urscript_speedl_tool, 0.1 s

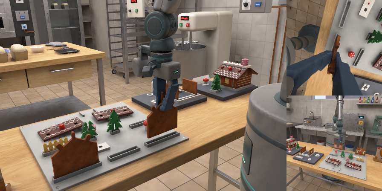R 50 297 742, 0 100 0, -59 0 81, 7. Base. Camera 1236, -1 33 95, 100 3 0

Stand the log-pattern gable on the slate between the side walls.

speedl(in_tool([-0.102, 0.046, -0.034, 0.00, -0.01, -1.00]), a=5)
rq_move(242)
set_base([0.000, 0.000, 0.00])
